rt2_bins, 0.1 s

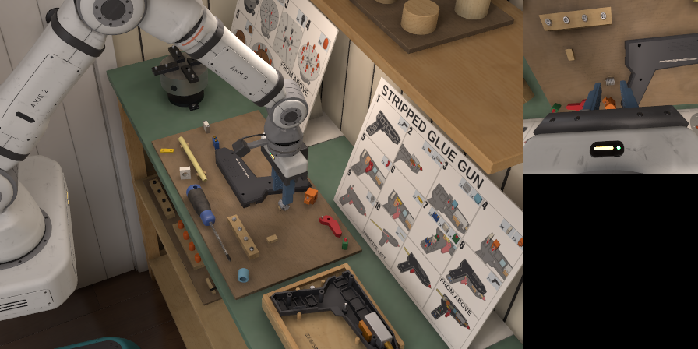R 594 -17 56, 0 1 -100, -16 99 1, 34. Base. Camera 290 -936 1035, 20 69 -69, 96 -27 0

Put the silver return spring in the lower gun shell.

0 128 128 125 127 128 128 176 128 128 128
